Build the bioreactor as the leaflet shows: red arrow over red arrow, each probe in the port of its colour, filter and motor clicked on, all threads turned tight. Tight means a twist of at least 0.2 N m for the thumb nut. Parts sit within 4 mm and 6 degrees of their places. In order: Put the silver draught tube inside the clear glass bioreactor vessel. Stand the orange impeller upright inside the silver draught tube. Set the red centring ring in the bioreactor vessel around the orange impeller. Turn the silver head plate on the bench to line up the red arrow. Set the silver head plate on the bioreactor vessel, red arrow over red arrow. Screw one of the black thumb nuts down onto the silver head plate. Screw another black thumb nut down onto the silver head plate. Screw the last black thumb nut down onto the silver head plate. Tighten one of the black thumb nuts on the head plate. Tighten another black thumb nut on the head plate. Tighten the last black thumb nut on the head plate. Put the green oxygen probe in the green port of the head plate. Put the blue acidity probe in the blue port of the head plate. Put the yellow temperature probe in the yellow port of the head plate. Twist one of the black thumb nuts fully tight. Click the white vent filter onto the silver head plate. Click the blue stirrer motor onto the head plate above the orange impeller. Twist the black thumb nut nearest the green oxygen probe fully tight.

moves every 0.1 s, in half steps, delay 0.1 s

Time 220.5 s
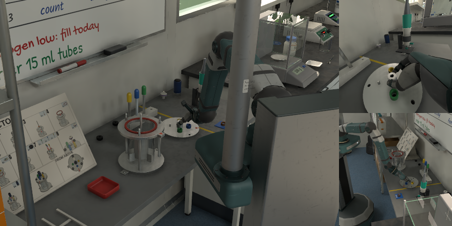C527 R517728684434567535547500588010t516528624i517563626m506545563e550615605

R502502498506504509500
hold
R500500500
R500498500
hold
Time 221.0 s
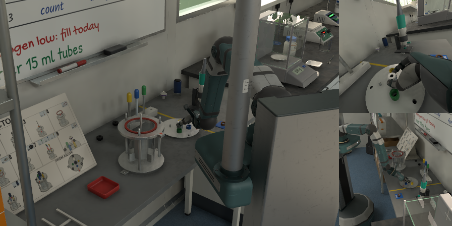C527 R517729684430559541551500586010t516528624i517563626m506545563e550618606

hold
Rt502511497i500489496
Rt499500500i500499500
Rt500498500i500502500
Rt501496500i501504500
Rt501491500i501510500m500499503
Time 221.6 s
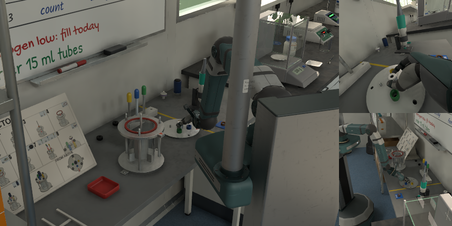C527 R517728684430559541551500586013t515526624i517565626m506545563e550618606

Rt500491500i499511500m500500506
Rt500495500i499507500m500500506
Rt499499500i498502500m500500506
Rm500500505
Rm500499505
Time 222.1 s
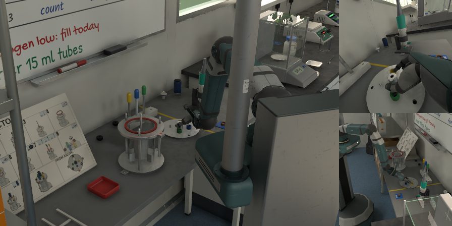C527 R517728684430559541551500586026t516519624i516575626m506544570e550618606

Rt500501500
Ri500499499
hold
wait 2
R500498500494496491500
R498496502487490478500
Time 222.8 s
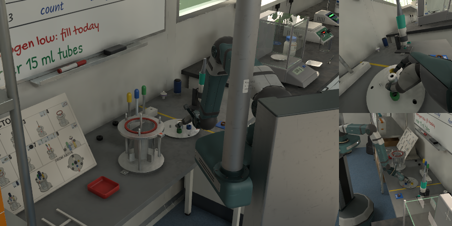C527 R517729684431559541551500586024t515520624i515574625m506543574e550618606

R495494505483482465500
R495494507481474457500
R495496507480468453500
R495496507482464453500
R493496505487460454500
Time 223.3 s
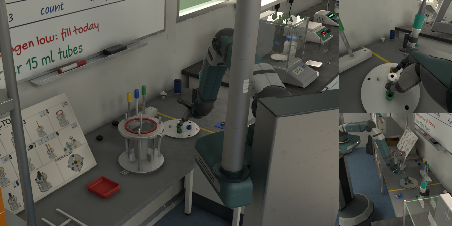C527 R517729684449585517532500595024t515520624i515574625m506543574e550611605

R493496505491456455500
R493498504496454458500
R492498502498452460500
R492500500503452463500
R492500502505450464500
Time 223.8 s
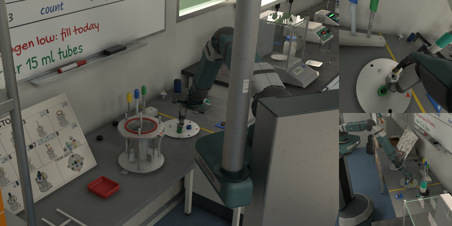C527 R516728685482598499492500600023t516520624i515574625m506543574e549609604

R492502500509450465500
R493500497511450465500
R493500497514450467500
R493500497516452470500
R495502495516460476500
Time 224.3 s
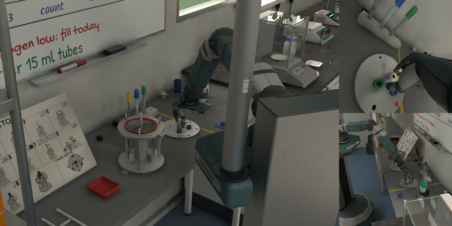C527 R516729685512599507450500587023t516520624i515574625m506543574e547610603

R497502496513470481500
R500502498508484490500
hold
hold
hold
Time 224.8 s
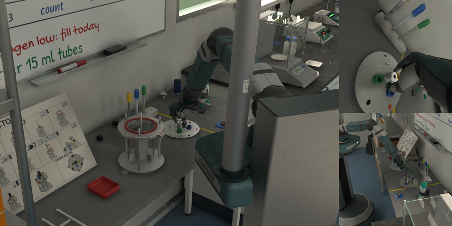C527 R516729685521596518435500576023t516520624i515574625m506543574e546610603

Rt500505500i500496500
hold
hold
Rt500504500i500496500
Rt500504500
Rt500504500i500496500
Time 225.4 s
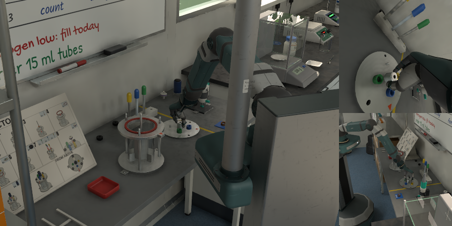C527 R516729685521596518436500576016t516525625i515569625m506543574e546610603

Rt499500500i500496500
Ri500496500
Rt500501499i500501500
Rt501510498i501494499m500500499
Rt501515496i501490497m500500497
Rt501511498i501491498
Rm500500497
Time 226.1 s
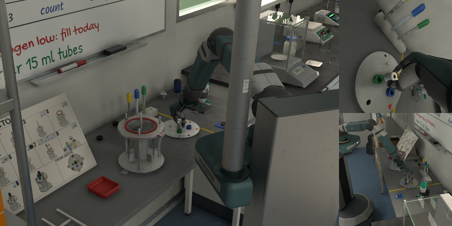C527 R516729685521596518436500576012t515528624i516566625m506543573e546610603

R498498500t501510498m500500497
Rm500500497
Rm500500497
hold
R500496500m500500497
R500492500
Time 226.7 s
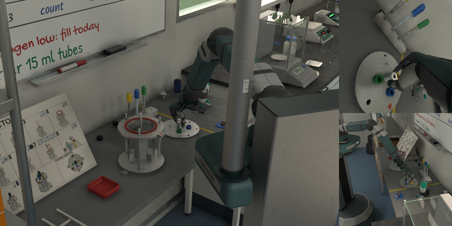C527 R516729685521596518436500576011t515528624i516566625m506543568e545610603

R500490500498504502500
R500490502495510507500t500512497i501489497m500501497
R502494502490520512500t501514496i502487496
R503498504487528519500t501515495i502485495
R505498503486534521500t502517495i503484495m500501499
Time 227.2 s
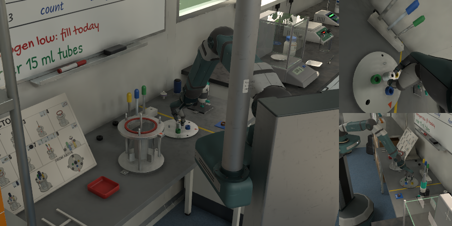C527 R516728685516598512443500582009t515530624i516564625m506544563e546609603

R504496501486538523500t502519494i502482494
R506496501489538525500t503519494
R506496501491538526500t505520493i502481493
R507498503493538526500t506521493
R508498500493538526500
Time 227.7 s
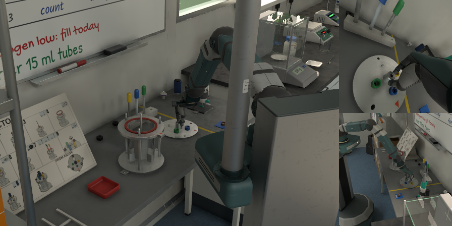C527 R516728685496600499473500596008t513531624i516563625m506545563e548609603

R508498500495538527500
R508498498498538529500
R506498499500538531500
R508498498500536531500
R507498496502534530500
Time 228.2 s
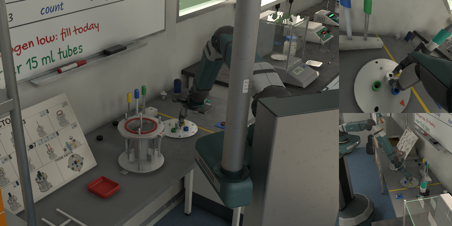C527 R516728685474596501503500600007t513532624i516563625m506545563e549608604

R505500497504532532500t503515495
R505504497506528529500i501491497
R505504497507522523500t499494504i498507504m500498511
R504502497505514515500t499496503
Rt500497503i499504503m500499510
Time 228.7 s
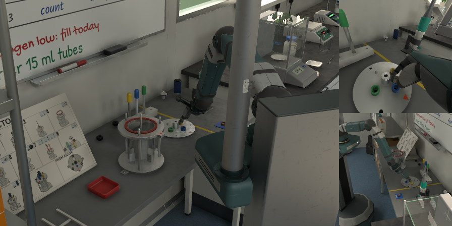C527 R517727685451586515530500595000t515541623i516555624m507543568e550609604

Rt500502501i500498501
R500500500500500500500t500504500
Ri501495500
Ri501495500
R500492500t501503499i501496499
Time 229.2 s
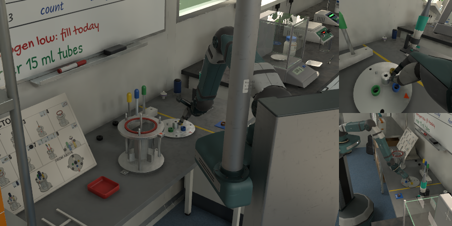C527 R517728684450585517532500595000t514542624i516556626m506543574e550609604

R500482500t501507498i501493497m500500497
R500474500t501506499i500495498
R500474500t501505499i500496499m500500497
R500484500m500500497
R500494500m500500497
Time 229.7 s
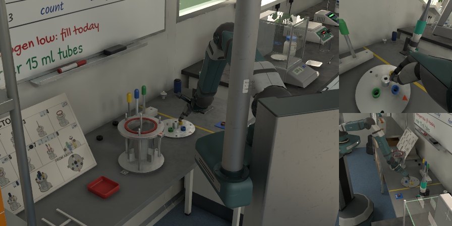C527 R517723684450585517531500595000t515543624i516554626m507543571e550606603

hold
hold
R498486500499496496500t501502499i501498499
R496474501500490490500t501492500i500506500m500500502
R492472502501484484500t501482500i499519501m500500505
R490480502500478478500t500479500i498520500m500500505
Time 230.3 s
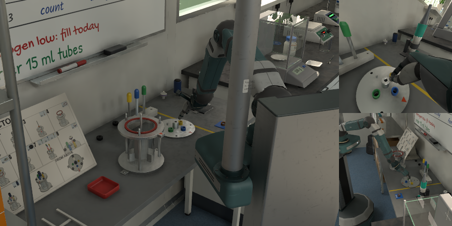C527 R517720685452586515529499596000t515542624i517555626m507543569e551603602

R487486505499474476500t500482500m500500502
R487490505499474474500m500500502
R486494503497474476500t500496500
R486498503497474476500i500500499
R486502501499472476500
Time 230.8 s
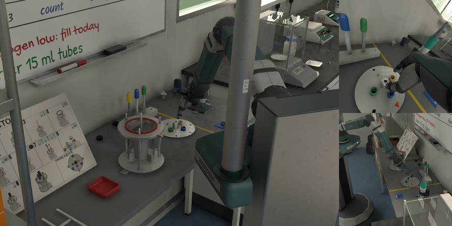C527 R514717685469595506507496600024t515520624i515574626m507543574e549600601

R488504502499472476500
R488508502500472478500
R488514502500474480500
R490522500499478484500
R492524502500484488500
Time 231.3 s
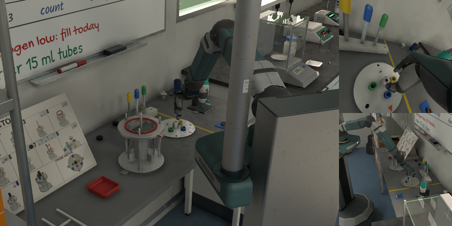C527 R512719685488599499482498598024t515519624i515574625m507543575e547603601

R496518501
hold
hold
R500500498
R500502500
R500512500
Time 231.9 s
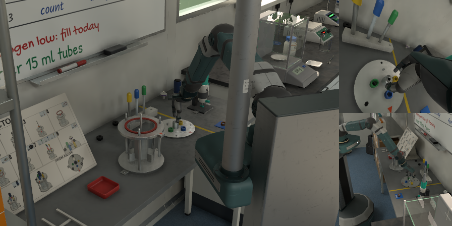C527 R511722685493600498475500597024t515519624i515574625m507543575e546606602

R502524500
R500532500
R500530500
R500520498
hold
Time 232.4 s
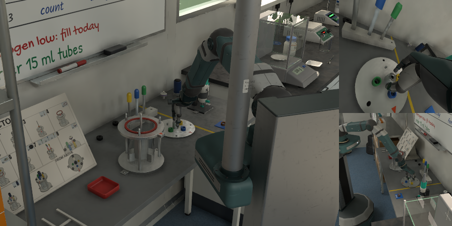C527 R511728685493600498475500597024t515519624i515574625m507543575e546611603

hold
Rt500506500i500496501
hold
Ri500496500
Rt500505500i500493500
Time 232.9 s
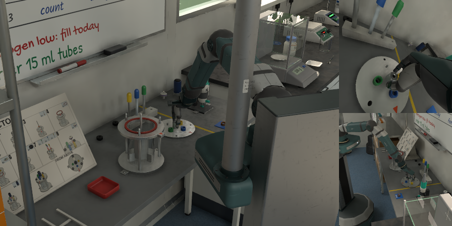C527 R511729685493600498475500597018t515524624i515571626m507543575e546612603

Rt500504500i500493500
Rt500504500
Rt500501500i500498500
Rt500508498i501491497m500500498
Rt501515496i502485495m500500497
Rt501520494i503480493
Rt502519494m500500497
Rt502519494m500500497
Rt502513496i502486496m500500497
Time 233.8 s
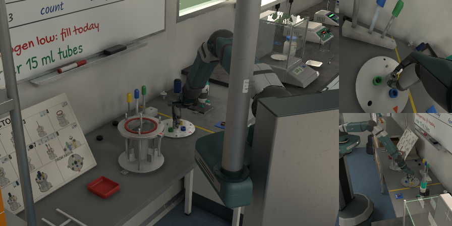C527 R511729685493600498475500597011t515528624i515565625m507543571e546612603

Rt501508498i501491498m500500497
Rm500500497
Rm500500497
R500496500m500500497
R500492500498502500500
R502492502499508504500m500500497
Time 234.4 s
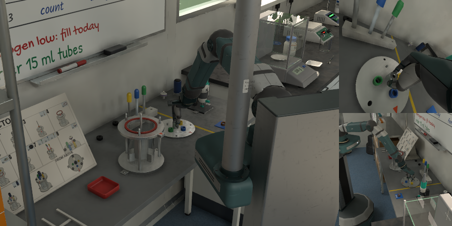C527 R511729685493600498475500597012t515528624i515565626m507544566e546611603

R502492502498514511500t502511498i502488497m500501498
R504494501497522517500t502513497i502487496
R504494499498528521500t502515496i502485495
R506496499499532525500t502517495i503484495
R506498499499532527500t502518494i503483494
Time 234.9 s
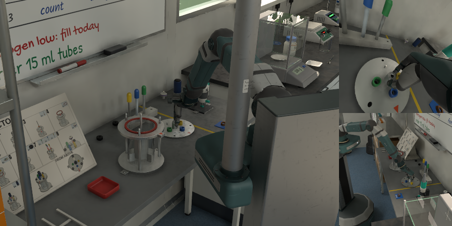C527 R511728685482598498489500599011t515528624i515564625m507544563e547611603

R506498499499532527500t503519494i503483494m500501499
R507498496502532528500t504519494i503482494
R507498496504530528500
R505498497505528527500
R504498497505522524500
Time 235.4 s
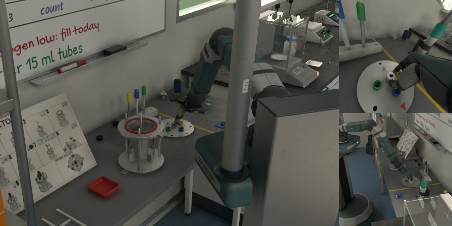C527 R512728685462592506515500599009t514530624i516563625m507545562e548610604

R504500497504516518500
R504498497504508509500
hold
hold
hold
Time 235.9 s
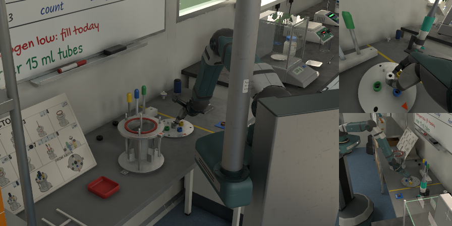C527 R512728685449585515529500596008t514531624i517562625m507545562e548611604

R502498500502506508500t506518494
R502500498505512515500
R504500497508516521500
R503500495509516525500
R503500495509516527500
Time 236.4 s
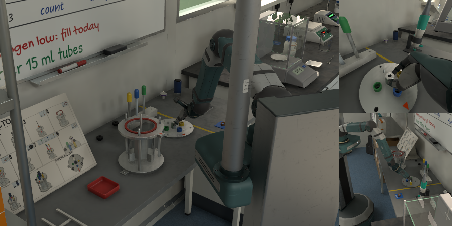C527 R512728685443580521535500594008t515531624i517562625m507545562e548612604

R503502495511516526500
R504502497511514524500
R504500497510510518500
R502494498503502505500t499505499i500495499
R500488500496496491500t498504499i500495498m500500501
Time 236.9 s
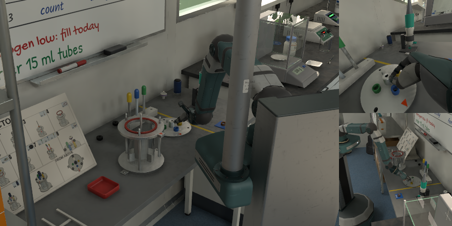C527 R512728685432564536546500589000t518541621i518552622m507545562e548616605

R498482502491492484500t497494504i498506504m499498512
R498478502491492484500t498496503i499504503
R498466500494494489500t498498503
R498468498t499503501i500496501
Rt500505500
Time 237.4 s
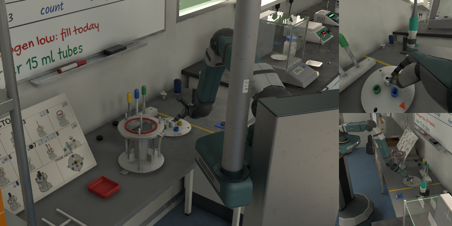C527 R512723685437572529542500591000t515537624i516556625m506543573e548609604

Rt500506500i501495500
Rt501509497i502492497m500500499
R500498500t501510496i502490496m500500498
R500488500503494493500t501501498i500501499m500500499
R498480500505488485500t500488500i498514501
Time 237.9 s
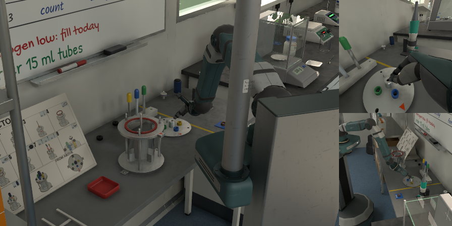C527 R512721685437572528542500591000t515541625i517550625m506543573e548607603

R495480503506482478500t500480500i498524500m500500502
R493486504507480474500
R493490504508476470500i499514499
R494492501510476469500
R494492501510474469500
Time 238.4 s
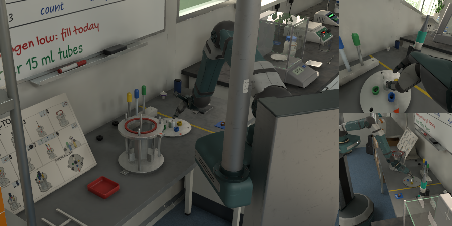C527 R511717685448582524526489596021t515521625i515572625m506543574e548604602

R492494502510476469500
R492496502510474469500
R492498502510474469500
R492498502510474469500
R492498502510476469500
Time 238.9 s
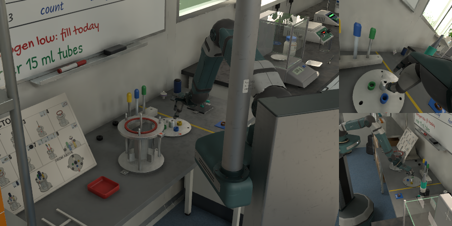C527 R510716685467592522499476597024t515519624i515574625m506543575e547602601

R492500502511476471500
R492500500511474471500
R492502500510474469500
R492502502510474469500
R492504502511474471500
